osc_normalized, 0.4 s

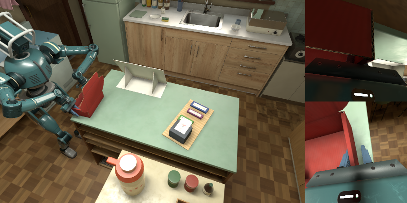R 429 -79 897, 56 7 -83, 10 -99 -1, 30. L 424 159 888, 56 7 -83, -11 99 1, 9. Base. Camera 1269 -648 1945, -25 62 -74, 93 37 -1

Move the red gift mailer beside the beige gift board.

[-0.205, -0.043, 0.306, 0.021, 0.024, -0.054, 0.46, 0.001, 0.000, 0.014, 0.000, 0.000, 0.000, 1.00, 0.000, 0.000, 0.000]
